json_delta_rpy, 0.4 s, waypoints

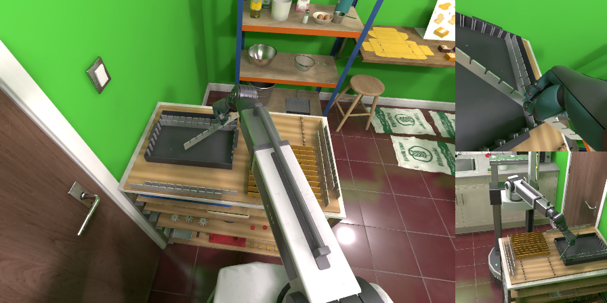R 662 328 1001, 1 -2 -100, 64 77 -1, 0, tips 15 41 122, 24 54 121, 6 54 123, -8 28 64, -17 31 56. Base. Head 10 53. Camera 26 185 1669, 59 11 -80, 18 -98 0

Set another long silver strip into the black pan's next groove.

{"arm": {"position": {"x": 6.1, "y": 62.6, "z": 0.5}, "rotation": {"roll": -0.6, "pitch": -0.5, "yaw": -25.3}, "thumb": {"thumb_x": 2.0, "thumb_y": 15.0, "thumb_z": -6.7}, "index": {"index_x": -1.9, "index_y": -7.5, "index_z": -2.8}, "middle": {"middle_x": -0.1, "middle_y": -6.8, "middle_z": -3.3}, "ring": {"ring_x": -0.2, "ring_y": 0.2, "ring_z": -1.6}, "little": {"little_x": 0.4, "little_y": 0.0, "little_z": 1.5}}}
